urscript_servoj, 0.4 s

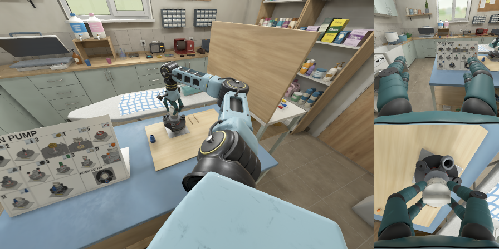R joints 44 88 -39 81 -92 94 -169, 403 -581 1001, 0 0 -100, 95 -32 0, 35, tips 19 -26 130, 19 26 130, -19 27 131, -19 -26 131. L joints -7 27 63 131 109 -84 55, 370 361 1201, 78 -63 -7, -63 -77 -6, 112, tips 19 66 131, 19 -66 131, -19 -66 131, -19 66 131. Torso joints 716. Base. Head -65 42. Camera 87 -77 1423, 31 -67 -67, -91 -42 0
servoj([0.7725, 1.5341, -0.6874, 1.4062, -1.6119, 1.6489, -2.9531]) # right
rq_move(174) # right
set_thumb([0.019, -0.026, 0.130]) # right
set_index([0.019, 0.026, 0.130]) # right
set_middle([-0.019, 0.027, 0.131]) # right
set_ring([-0.019, -0.026, 0.131]) # right
servoj([-0.1231, 0.4782, 1.1065, 2.2837, 1.9046, -1.4719, 0.9648]) # left
rq_move(0) # left
set_thumb([0.019, 0.066, 0.131]) # left
set_index([0.019, -0.066, 0.131]) # left
set_middle([-0.019, -0.066, 0.131]) # left
set_ring([-0.019, 0.066, 0.131]) # left
set_torso([0.716])
set_base([0.000, 0.000, 0.0000])
set_head([-1.1411, 0.7358])

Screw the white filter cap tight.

servoj([0.7660, 1.5324, -0.6797, 1.4030, -1.6127, 1.6514, -2.3270]) # right
rq_move(207) # right
set_thumb([0.018, -0.024, 0.130]) # right
set_index([0.019, 0.020, 0.129]) # right
set_middle([-0.019, 0.020, 0.129]) # right
set_ring([-0.019, -0.020, 0.129]) # right
servoj([-0.1234, 0.4775, 1.1079, 2.2839, 1.9055, -1.4727, 0.9647]) # left
set_base([0.000, 0.000, -0.0001])
